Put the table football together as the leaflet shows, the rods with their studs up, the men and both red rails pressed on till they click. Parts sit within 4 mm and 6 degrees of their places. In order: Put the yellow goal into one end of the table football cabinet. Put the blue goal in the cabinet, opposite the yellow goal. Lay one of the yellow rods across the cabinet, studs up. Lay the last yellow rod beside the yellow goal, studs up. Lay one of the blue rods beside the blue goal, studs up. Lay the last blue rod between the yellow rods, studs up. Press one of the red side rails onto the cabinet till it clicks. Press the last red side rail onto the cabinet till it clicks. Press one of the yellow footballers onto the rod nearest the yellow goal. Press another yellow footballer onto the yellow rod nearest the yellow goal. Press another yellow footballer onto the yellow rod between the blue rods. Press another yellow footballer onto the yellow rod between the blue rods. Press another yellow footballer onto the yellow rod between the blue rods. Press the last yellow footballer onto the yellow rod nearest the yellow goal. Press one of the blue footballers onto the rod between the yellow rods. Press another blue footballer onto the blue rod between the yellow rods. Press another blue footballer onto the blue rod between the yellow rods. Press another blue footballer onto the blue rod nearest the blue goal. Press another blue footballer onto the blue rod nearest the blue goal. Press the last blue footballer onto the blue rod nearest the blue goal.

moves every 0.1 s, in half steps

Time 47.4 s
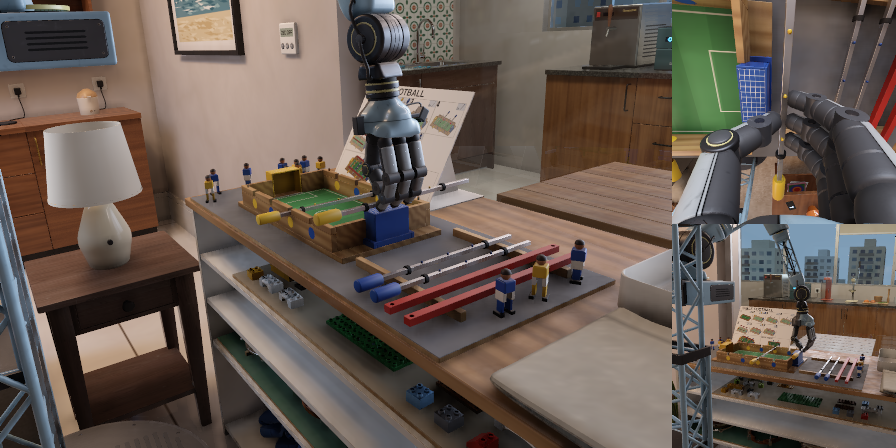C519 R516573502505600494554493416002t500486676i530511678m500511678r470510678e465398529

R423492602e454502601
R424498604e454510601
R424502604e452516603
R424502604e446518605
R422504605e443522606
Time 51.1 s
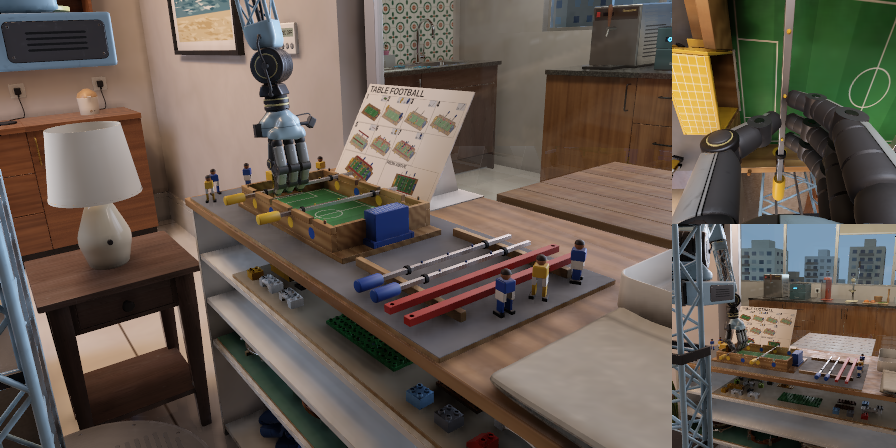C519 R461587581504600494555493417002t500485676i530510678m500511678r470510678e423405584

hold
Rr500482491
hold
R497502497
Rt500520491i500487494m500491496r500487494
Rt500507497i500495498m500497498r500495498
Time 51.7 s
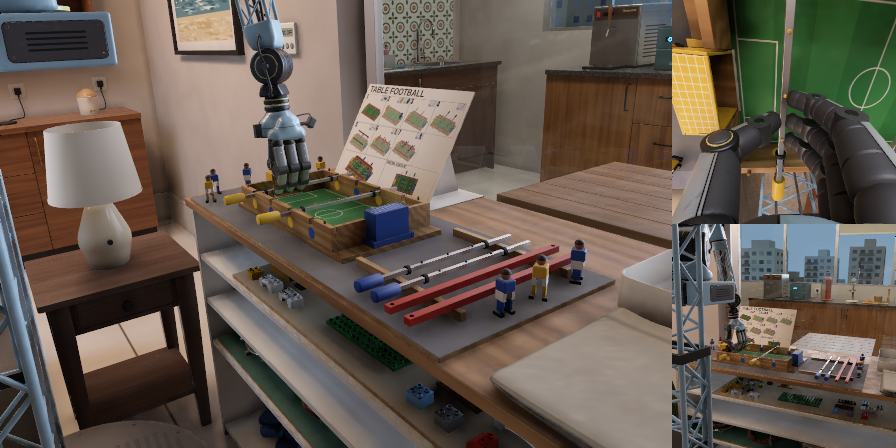C519 R461587581504600494555493417002t500485676i530510678m500511678r470510678e424405584

Rt500499500i500501500m500501500r500501500
hold
Ri500501500m500501500r500501500
Rt500500499i500501500m500501500
Rt500498500i500503500m500503500r500502500
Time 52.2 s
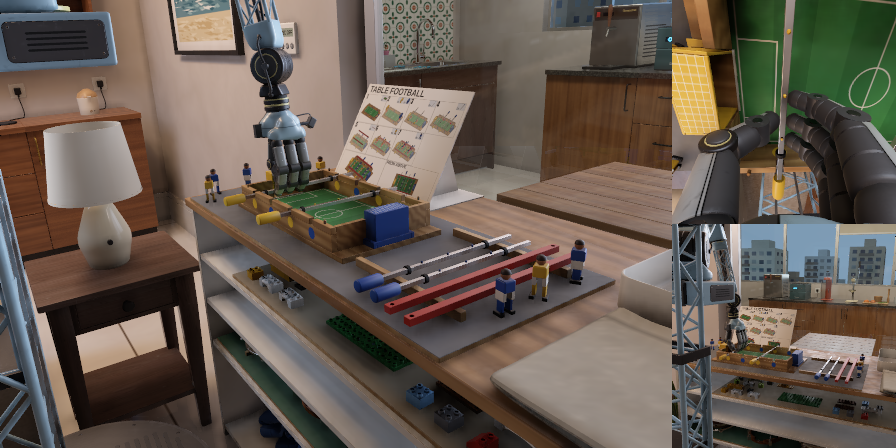C519 R461587581504600494555493417007t500483676i530513678m500513678r470512679e424405584

Rt500495499i500507499m500505500r500507499
Rt500495500i500506500m500505500
Rt500497500i500504500r500505500
R497500497t500499500
R497478497t500501500
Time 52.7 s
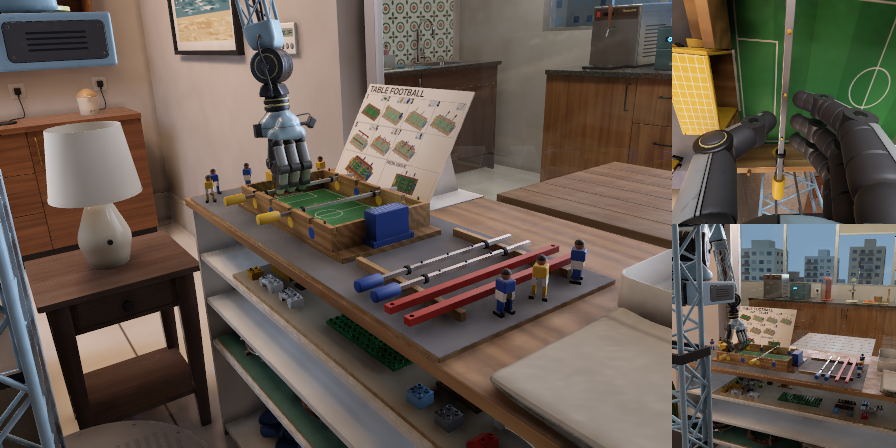C519 R461587581504600494555493417016t500478676i530519678m500518678r470519678e423405584

R502452491
R516430467
R536424439
R556440413
R563464401e550496462
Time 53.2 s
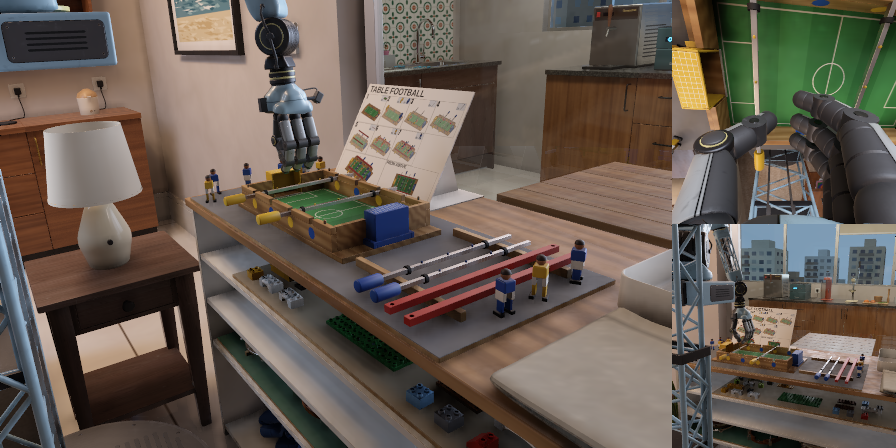C519 R468571570504600494555493417016t500479676i530519678m500518678r470519678e421391575

R568482394e566512460
R570492393500502500500e574520458
R569498391e578526457
R571502391e575530456
R569504391e570534457
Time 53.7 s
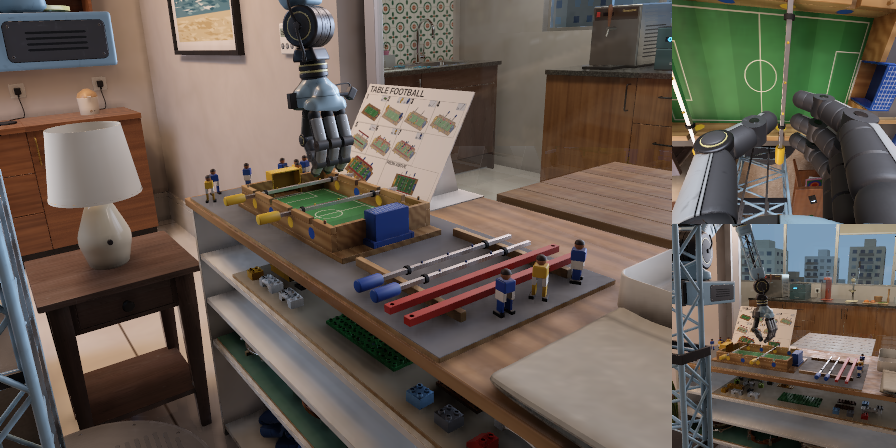C519 R487567542504600494554493416015t500479676i530519678m500518678r470519678e441389556

R569504391e566538460
R569502391e561540464
R569502391
R569502391
R569502391
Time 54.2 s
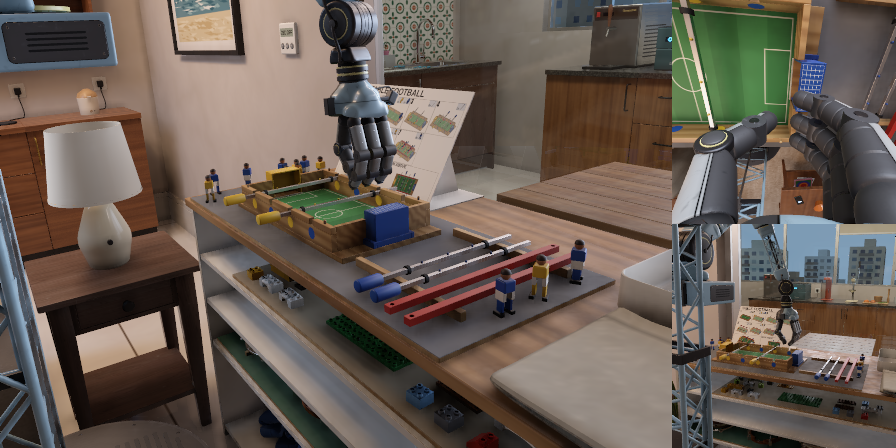C519 R506568514504600494554493416015t500479676i530519678m500518678r470519678e456392538

R572502393
R570504393
R570506393e552562470
R570512393e554568470
R570522393e557578465
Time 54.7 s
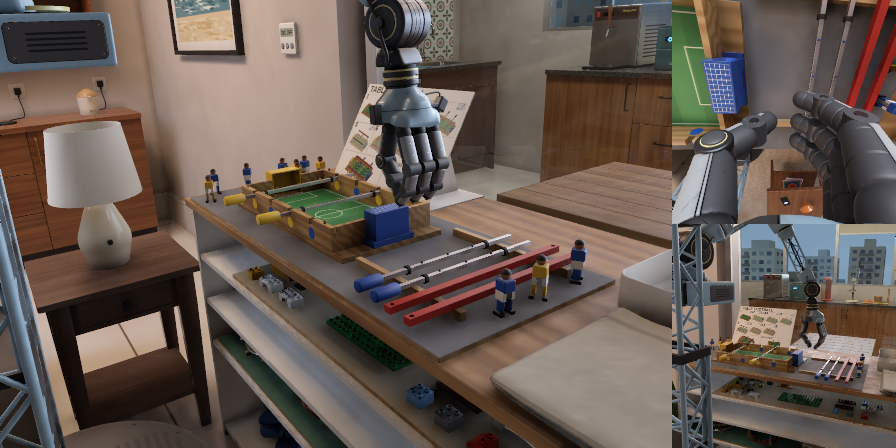C519 R526569485504600494554493416015t500479676i530519678m500518678r470519678e468400522

R565538399e560588460
R552562414e559602464
R539580436
R520580466
R505562488
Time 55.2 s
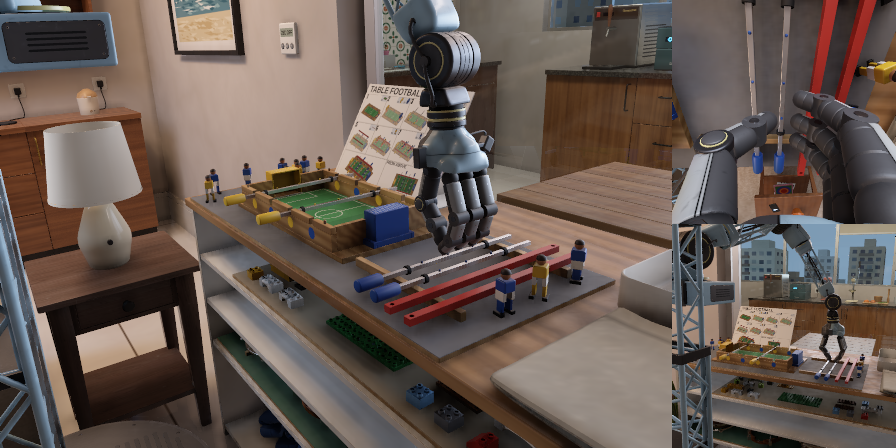C519 R539585466503600494554493416015t500479676i530519678m500518678r470519678e481419508

R496534501
hold
hold
hold
hold
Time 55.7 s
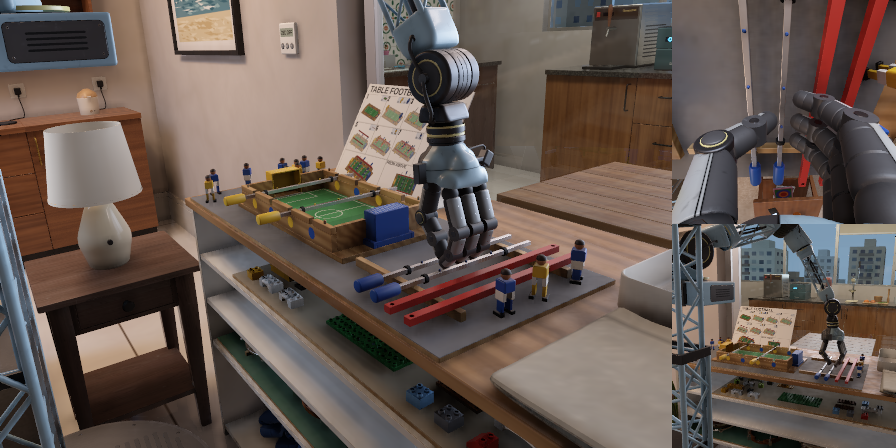C519 R539589466504600494554493416015t500479676i530519678m500518678r470519678e482421507

hold
R498500500
hold
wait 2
R498518499
R498532499
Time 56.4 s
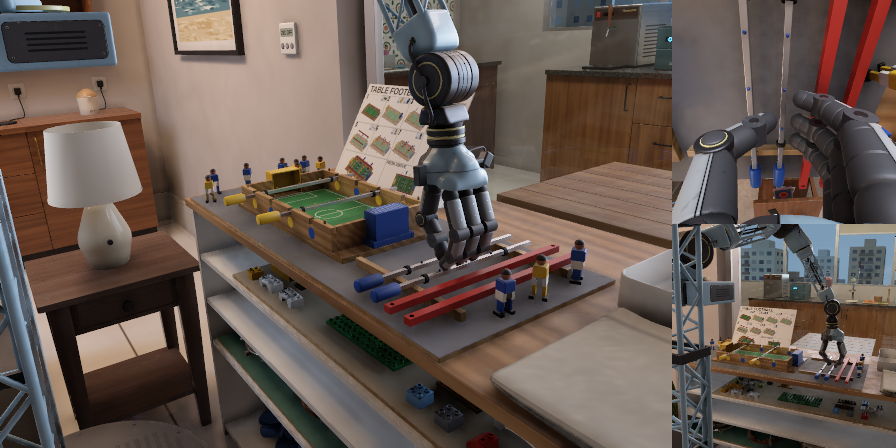C519 R539591466504600494554493416015t500479676i530519678m500518678r470519678e482422507

R498536499
R498528499502500500500
R497518497
hold
hold
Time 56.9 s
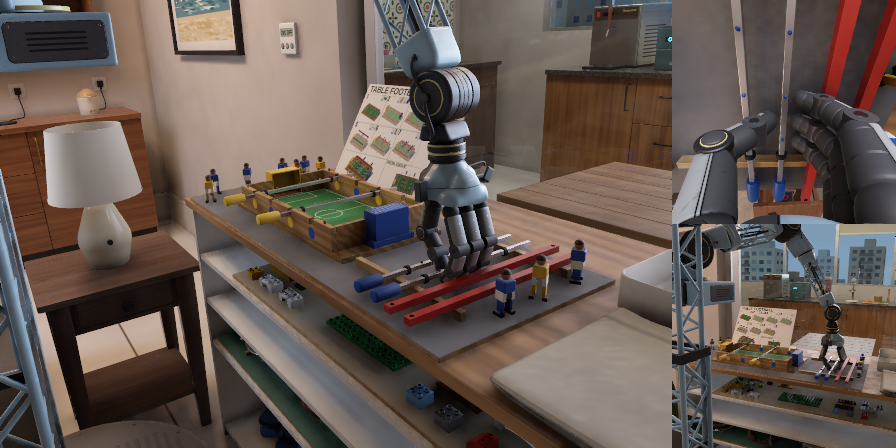C519 R539596466504600495554493416015t500479676i530519678m500518678r470519678e484427505

hold
Rt500503500i500497500m500497500r500496500
Rt500505500i500495500m500495500r500495500
Rr500494500
Rt500505500i500495500m500495500r500494500
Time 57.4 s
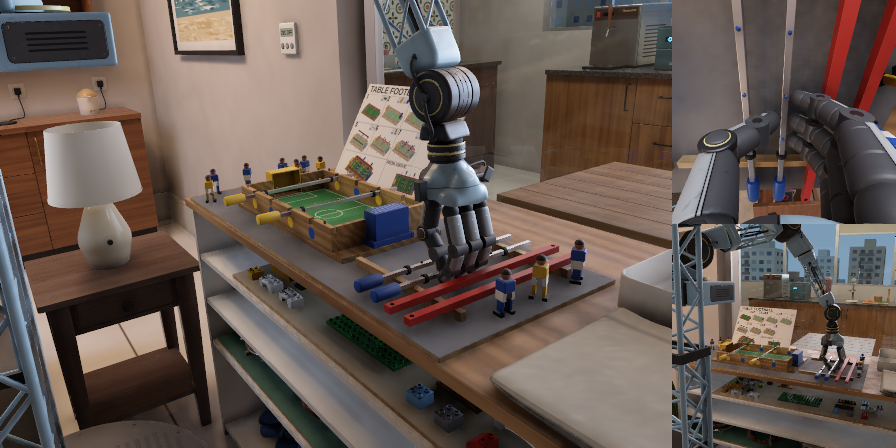C519 R539596466504600495554493416007t500483676i530515678m500514678r470514678e484427505

Rt500505500i500495500m500495500r500494500
Rt500499500i500495500m500495500r500498500
Rt500505498i500498499m500498499r500497498
Rt500516493i500493497m500493497r500492496
Rt500526487i500489494m500489494r500487494
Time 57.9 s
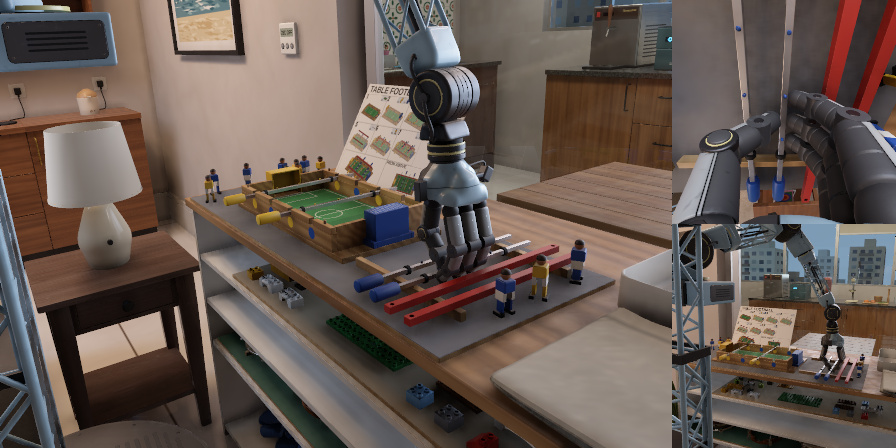C519 R539596466504600495554493416003t500485676i530512678m500511678r470511678e484427505

Rt500528485i500487494m500487494r500486494
R498490499500494500500i500486494m500486494r500485494
R498470499500482502500t500526486
R495446505500466502500
R489430515501448504500
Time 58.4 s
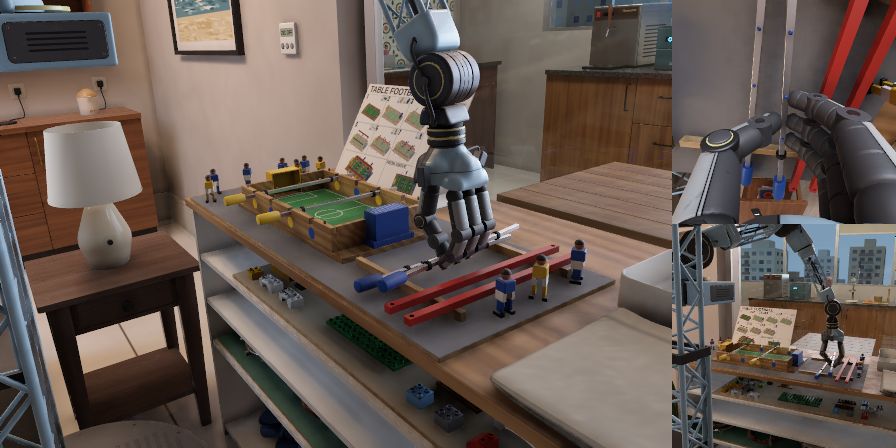C519 R539588467504600495568494427002t500486675i530512678m500511678r470511678e482421504

R483428529501432504500
R478440545501424506500
R475456554500422506500e485476531
R472470561501420506500e490486532
R471478563501418506500e491490523
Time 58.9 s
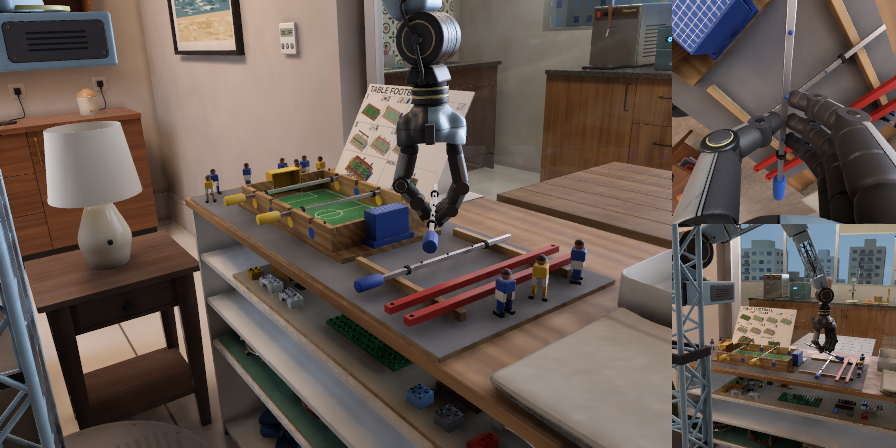C519 R533575481502600498599497490002t500486675i530512678m500511678r470511678e475404503

R470484561503418503500e496496516
R470490561503418503500e499502513
R473494563503416503500e503506512
R470498561503416503500e505510511
R472498561505416503500e506512509
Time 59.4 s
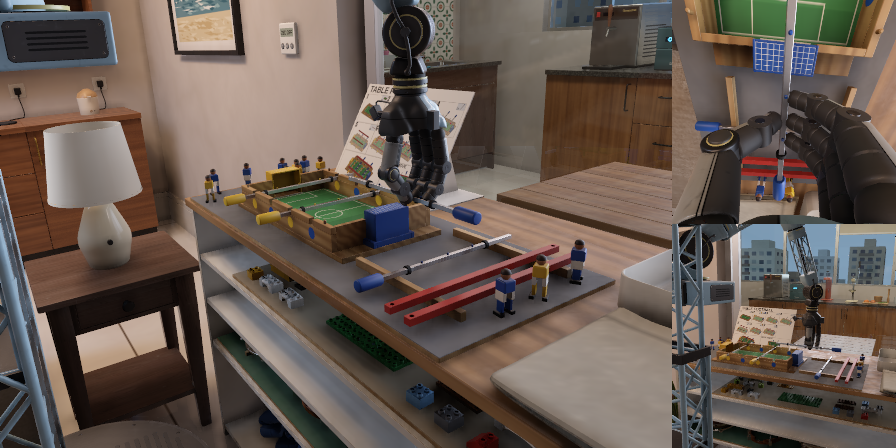C519 R526572498500600500578499563002t500486675i530512678m500511678r470511678e471398501

R473500563505416503500
R473502563504418501500
R471504563504418501500
R469504564506418500500
R470506568506420499500
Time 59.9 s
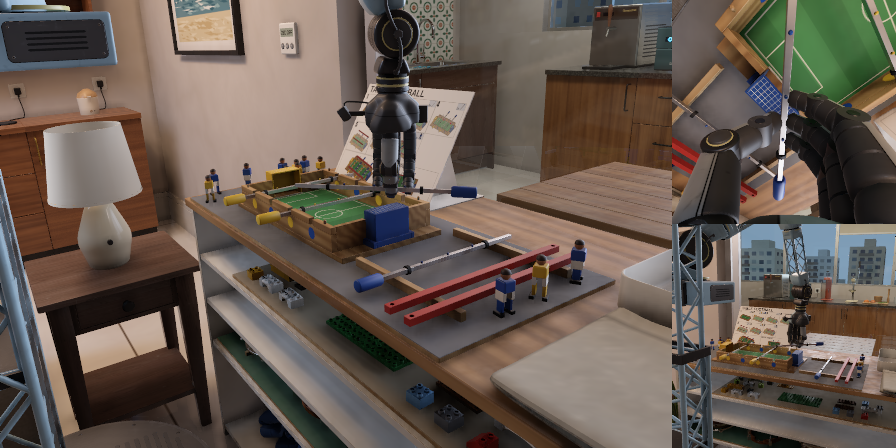C519 R519573515498600504512497599002t500486675i530512678m500511678r470511678e470396500

R470510570506422499500
R468516574506426499500
R467526573506430499500
R473534556506442499500
R485540531504460499500
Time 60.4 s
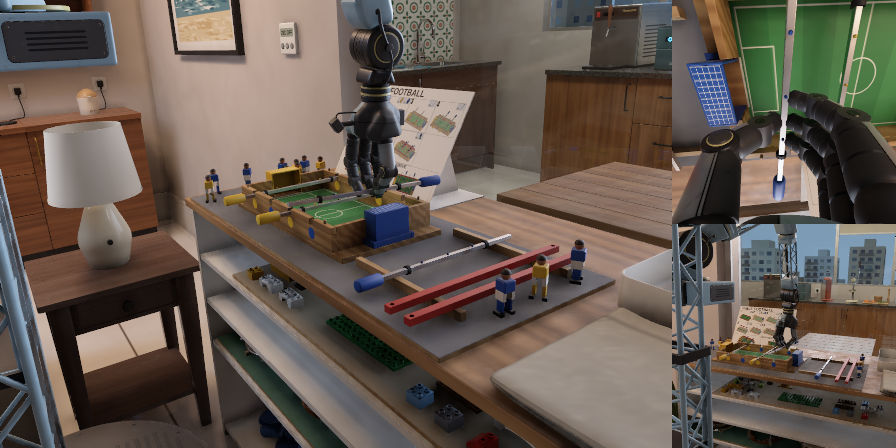C519 R512579533496600506452493587002t500486675i530512678m500511678r470511678e473400503

R492532510502478500500
R496516501501492498500
hold
hold
R500500498
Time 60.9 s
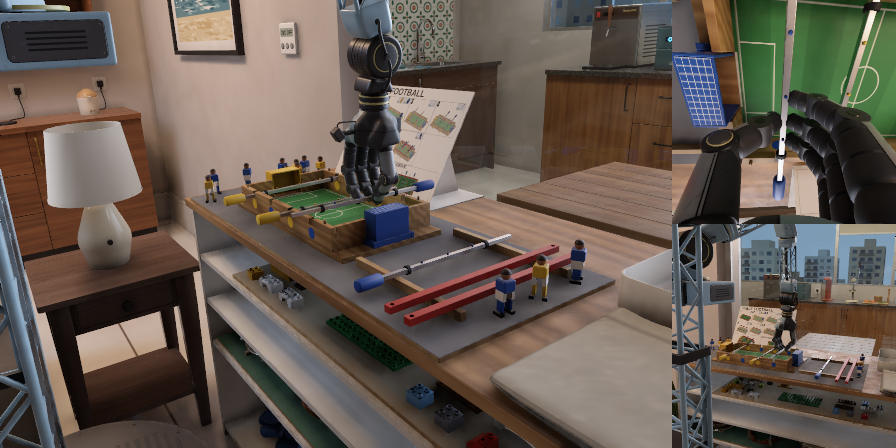C519 R512582534497600506446493584002t500486675i530512678m500511678r470511678e475404503

hold
hold
R500500498
hold
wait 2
R499500496
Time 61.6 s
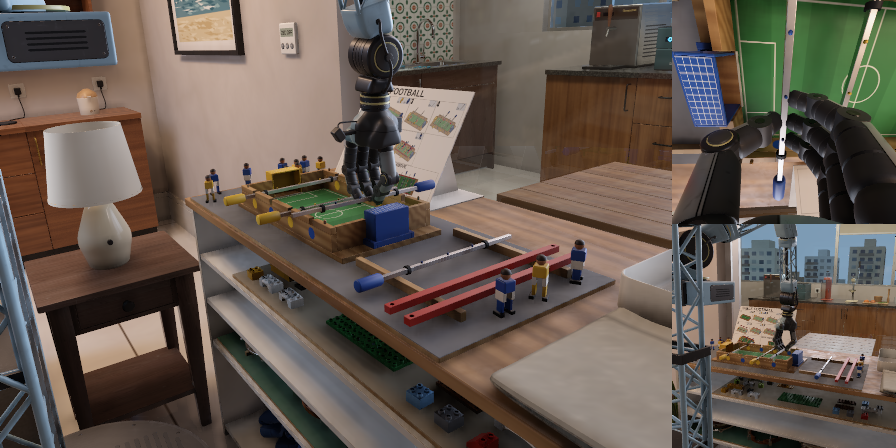C519 R512582534497600506447493584002t500486675i530512678m500511678r470511678e475404503

R501502496501498498500
R501504496
R500506498
R498508499
R498510499
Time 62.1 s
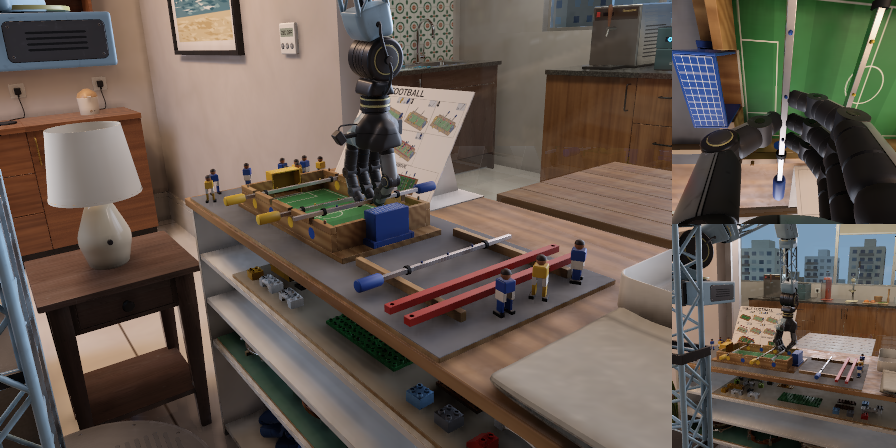C519 R512584533498600507446493584002t500486675i530512678m500511678r470511678e475405503

R498512499
R498514499
R498514499
R498512499t500525487m500485493r500484493
R498510500
